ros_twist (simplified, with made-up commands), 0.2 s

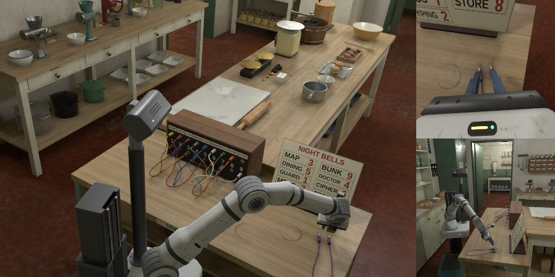R 615 440 91, -1 50 -86, 100 0 -1, 27. Base. Camera 412 -926 1297, -19 82 -54, 96 26 6

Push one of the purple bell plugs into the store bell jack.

twist: {linear: {x: 0.068, y: -0.029, z: -0.100}, angular: {x: 0.00, y: 0.00, z: 0.03}}
gripper: {position: 0.027}
cmd_vel: {linear: {x: 0.000, y: 0.000}, angular: {z: 0.00}}
